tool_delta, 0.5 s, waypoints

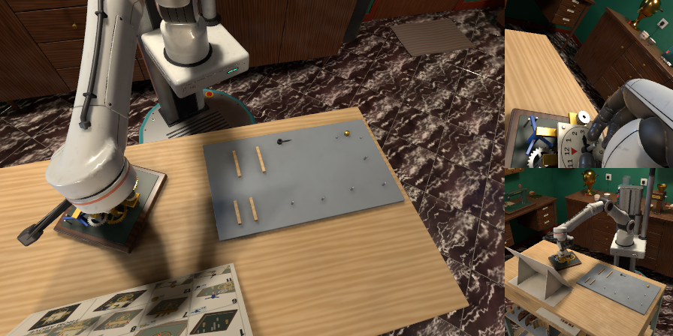R -313 578 259, -4 100 5, -72 -6 69, 8, tips 24 45 154, 25 89 157, 9 61 105, -14 56 93, -31 56 84. Base. Camera 661, 4 87 49, 100 -5 0

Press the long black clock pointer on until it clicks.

R457488449499502465501t500500500i500499500m500500500r500500500l500500500 B500500500
